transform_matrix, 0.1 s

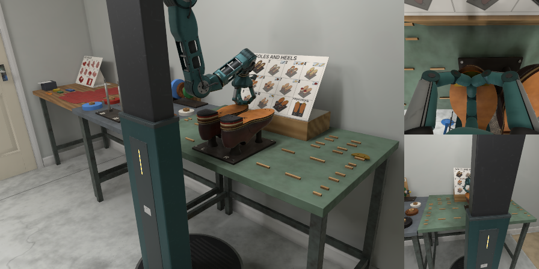R 410 -5 146, 1 0 -100, -52 -86 -1, 1, tips 0 -10 132, 7 4 132, -6 4 131. Base. Camera -704 -931 553, 63 69 -35, 72 -69 -6
matrix: 0.856 -0.517 0.015 0.410 -0.517 -0.856 0.000 -0.005 0.013 -0.007 -1.000 0.146; gripper: 0.001; thumb: 0.000 -0.010 0.132; index: 0.007 0.004 0.132; middle: -0.006 0.004 0.131
base: 0.000 0.000 0.000

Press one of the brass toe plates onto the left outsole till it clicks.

matrix: 0.855 -0.518 0.001 0.407 -0.518 -0.855 -0.001 -0.005 0.001 0.000 -1.000 0.128; gripper: 0.000; thumb: 0.000 0.001 0.126; index: -0.009 -0.005 0.119; middle: 0.010 -0.005 0.118
